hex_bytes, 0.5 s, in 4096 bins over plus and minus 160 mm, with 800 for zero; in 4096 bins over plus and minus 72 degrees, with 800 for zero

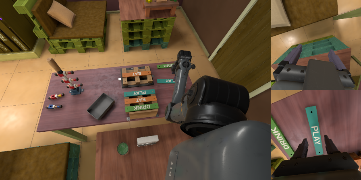R 299 759 551, 0 100 0, 0 0 -100, 56. L -506 718 -155, 0 100 0, 33 0 94, 94. Base. Head -71 60. Camera 829, 0 87 49, 100 0 0

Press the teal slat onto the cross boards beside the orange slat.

7FE7FC865800800800683800800800800800800000800800800800800
